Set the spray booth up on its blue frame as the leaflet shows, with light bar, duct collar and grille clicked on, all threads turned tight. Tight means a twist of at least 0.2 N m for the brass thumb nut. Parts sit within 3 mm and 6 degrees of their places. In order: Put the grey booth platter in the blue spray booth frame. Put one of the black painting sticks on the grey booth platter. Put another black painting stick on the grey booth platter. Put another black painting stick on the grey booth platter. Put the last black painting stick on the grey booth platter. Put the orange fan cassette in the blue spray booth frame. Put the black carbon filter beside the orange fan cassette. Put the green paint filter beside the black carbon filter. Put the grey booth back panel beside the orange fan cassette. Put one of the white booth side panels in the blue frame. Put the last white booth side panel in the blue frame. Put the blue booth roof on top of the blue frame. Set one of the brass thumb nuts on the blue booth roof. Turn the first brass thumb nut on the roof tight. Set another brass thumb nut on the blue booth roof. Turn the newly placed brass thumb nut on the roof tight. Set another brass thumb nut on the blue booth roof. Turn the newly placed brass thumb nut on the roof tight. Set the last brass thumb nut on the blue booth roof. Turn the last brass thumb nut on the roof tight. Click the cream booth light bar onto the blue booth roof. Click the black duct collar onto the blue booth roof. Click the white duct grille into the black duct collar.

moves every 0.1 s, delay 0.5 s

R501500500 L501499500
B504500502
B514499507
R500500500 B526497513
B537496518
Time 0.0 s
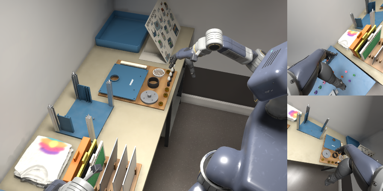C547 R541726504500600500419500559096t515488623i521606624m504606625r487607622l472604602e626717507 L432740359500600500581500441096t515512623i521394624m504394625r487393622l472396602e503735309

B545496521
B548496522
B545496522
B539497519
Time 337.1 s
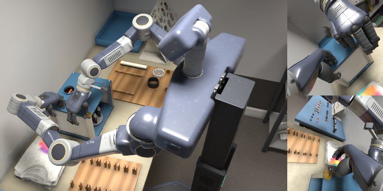C547 R427758463501600500435500424027t519530623i523572625m506572625r490540566l479539560e499689535 L399760476511597519446522419035t515478624i521428626m504427626r488428621l473427609e430722394

R504500483t508498501
R496500486t505502500
R491501489t503505500
R488500493t501506500 Lm500500501
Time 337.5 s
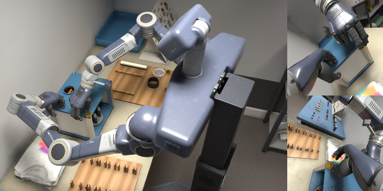C547 R432758467500600500435500424035t507521624i523572625m506572625r490540566l479539560e504687538 L399760477512597519446522419034t515478624i521429626m504429625r488428621l473427609e430722394

R486500499t498508499
R487500504t496508499
R488500510t493506499 Li500501499m501500501
R493501514t491502500e502505503
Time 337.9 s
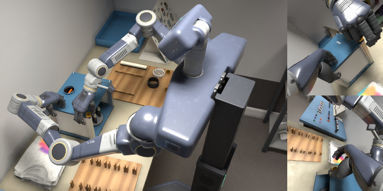C547 R434758461501600500436501424042t517514625i523572625m506572625r490540566l479539560e500686535 L400760477511597519446522419034t515478624i521428626m503429625r488428621l473427609e430722394

R498501517t492499500e506501506
R504501516t494496501
R509501513t496493501 Li500500501
R513500507t499493501
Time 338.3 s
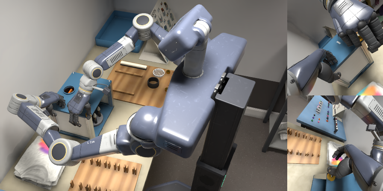C547 R428758460501600500435500424032t521524624i523572625m506572625r490540566l479539560e498688534 L400760477511597519446522419035t515478624i521428626m503428625r488428621l473427609e430722394

R515500502t501493501 Li500499501
R514500496t504495501
R511500492t505498500 Lm499501501
R507500493t506501500
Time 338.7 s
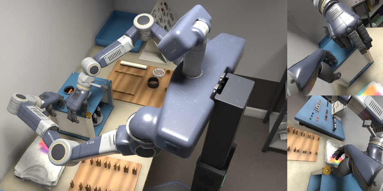C547 R428758466501600500435500424030t512527624i523572625m506572625r490540566l479539560e501689537 L399760477511597519446522419034t515478624i521429625m504428625r488428621l473427609e430722394

Rt505503500
Rt504505500 Li501498500
Rt502505499
Rt501505499 Lm500501501
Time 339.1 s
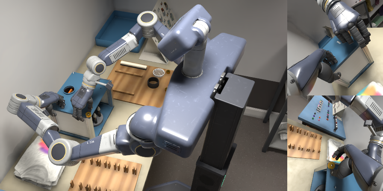C547 R433758467501600500436500424039t511518625i523572625m506572625r490540566l479539560e503687538 L399760477511597519446522419034t515478624i521430625m504428625r488428621l473427609e430722394

Rt500505499
R500499497t499505499
R499499491
R497499487t498505500
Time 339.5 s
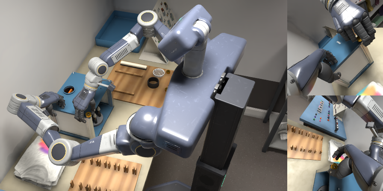C547 R434758465501600500436500424037t517519625i523572625m506572625r490540566l479539560e503687538 L400760477511597519446522419034t515478624i521428625m504429625r488428621l473427609e430722394

R493499487e490498491 Li499500500
R489500491t497507499e490500491
R487500496e492504493 Li500501500
R487501502t495503499e495507496 Li500501500m500500501
R489501507e498508499
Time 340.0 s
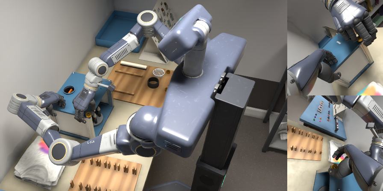C547 R435758463501600500436500424037t517519624i523572625m506572625r490540566l479539560e502686537 L400760477511598519446522419034t515478624i522428625m504429625r488428621l473427609e430722394

R492500511t497498501e501507502
R497500513t499497501e504506505
R502500513t499495501e507502507
R507500512t500495501 Li500502500m500501502
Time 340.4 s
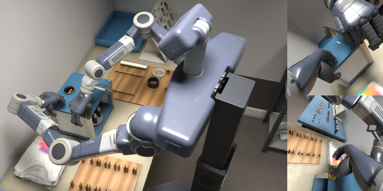C547 R430758460501600500435500424030t516526624i523572625m506572625r490540566l479539560e498687534 L399760477511597519446522419035t515478624i521428625m504428625r488428621l473427609e430722394

R511501509t501493501
R514500504t503492501
R515500499t504493501
R514500493t506495500
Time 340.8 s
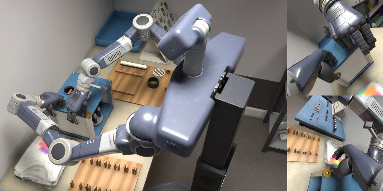C547 R427758464501600500436500424029t513527624i523572625m506572625r490540566l479539560e499689535 L399760477511597519446522419035t515478624i521428625m504428625r488428621l473427609e430722394

R510500488t506499500
R504500486t504501500 Lm500499501
R499500486t502503500e492495492
R494500488t501505500
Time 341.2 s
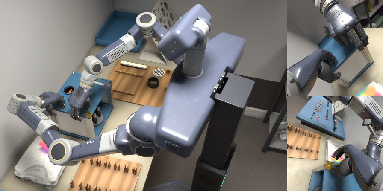C547 R431758468500600500436500424035t510521624i523572625m506572625r490540566l479539560e503688538 L399760477511597519446522419034t515478624i521429625m504429625r488428621l473427609e430722394

R490499492t499506499 Li500499500
R488500496
R487500501t496506499
R488500508t494504500
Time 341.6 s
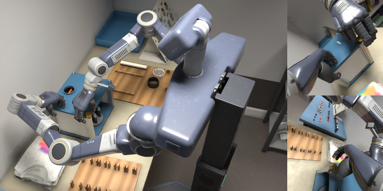C547 R434758463501600500436500424041t517516625i523572625m506572625r490540566l479539560e501686536 L400760477511597519446522419033t515478624i521429625m504429625r488428621l473427609e430722394

R491500512t493502500 Li500501500
R496501515t493498500 Li500501500
R502500515
R507500513t498495501e508500508
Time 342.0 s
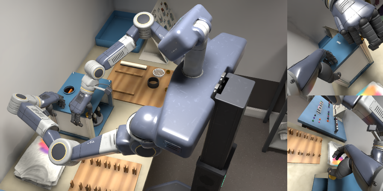C547 R430758460501600500435500424035t520521624i523572625m506572625r490540566l479539560e498687533 L399760477511597519446522419034t515478624i521429625m504428625r488428621l473427609e430722394

R511500509t500494501e509496508
R514500504t501494501
R515500498t503494501
R513500493t505496501
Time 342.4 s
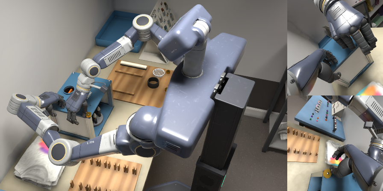C547 R427758464500600500435500424029t513528623i523572625m506572625r490540566l479539560e500689535 L399760477511597519446522419035t515478624i521428625m504428625r488428621l473427609e430722394

R510500489t507499501
R504500487t506502500
R499500486t505505500
R494500488t502506499
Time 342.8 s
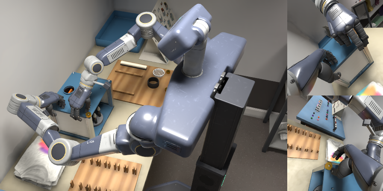C547 R431758468500600500436500424035t509521624i523572625m506572625r490540566l479539560e503687538 L399760477512597519446522419034t515478624i521429625m504428625r488428621l473427609e430722394

R490499491t499507499
R488499496t498505499e492504493
R487500502t496504499e494505495
R488500508t495503499e498507499
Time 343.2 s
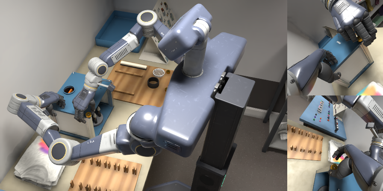C547 R434758463501600500436500424040t517516625i523572625m506572625r490540566l479539560e501686537 L399760477511597519446522419034t515478624i521429625m504429625r488428621l473427609e430722394

R491500512t493501500e501507502
R496501514t494498501e505504505
R502501514t496496501
R507500512t498494501 Lm500501502
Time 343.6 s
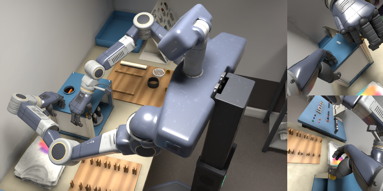C547 R430758460501600500436500424034t521522624i523572625m506572625r490540566l479539560e498687534 L399760477511597519446522419034t515478624i521429625m504428625r488428621l473427609e430722394

R511500509t500493501
R514500504t502492501
R514500498
R513500493t505498500 Lm500500501
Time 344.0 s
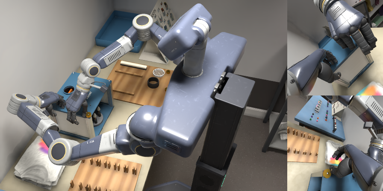C547 R427758464501600500435500424030t513527624i523572625m506572625r490540566l479539560e499689535 L399760477511597519446523419034t515478624i521429625m504428625r488428621l473427609e430722394

R509500492t505501500
R505500494t505503500
Rt503504500
Rt502504500
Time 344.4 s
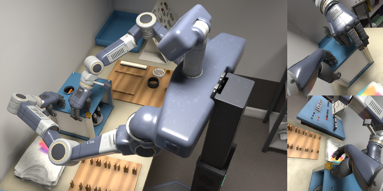C547 R431758468500600500436500424037t510520624i523572625m506572625r490540566l479539560e503688538 L399760477511597519446522419034t515478624i521429625m504429625r488428621l473427609e430722394

Rt501505500
Rt500505499
Rt500505499
R503499500t499506499
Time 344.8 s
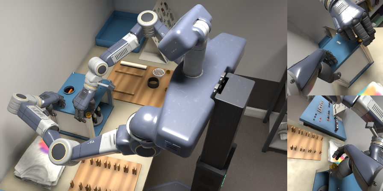C547 R435758465500600500436500424039t516518625i523572625m506572625r490540566l479539560e503687538 L399760477511597519446522419034t515478624i521429625m504429625r488428621l473427609e430722394

R506499502e504497503 Lm500499502
R505500504500497501500e504502504
R501501505500493500500e502509503
R499501505500489500500t499498500 Lm500500501
R497501506500487500500
R497500505500485500500
